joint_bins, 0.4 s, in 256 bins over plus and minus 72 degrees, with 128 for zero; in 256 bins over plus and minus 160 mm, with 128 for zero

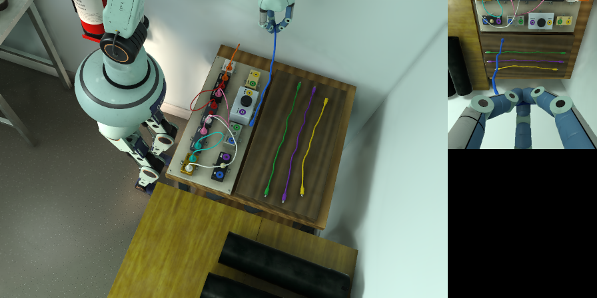R joints 0 3 67 0 96 -60, 438 2 1398, 14 1 -99, 49 87 8, 0, tips 0 -5 147, 5 3 147, -6 5 148. Torso joints 309. Base. Camera 483 -751 2196, -7 43 -90, 95 31 8

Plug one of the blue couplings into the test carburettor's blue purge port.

128 128 128 128 128 128 53 128 128 128 128 128 128 128 128 128 128 132 132 128
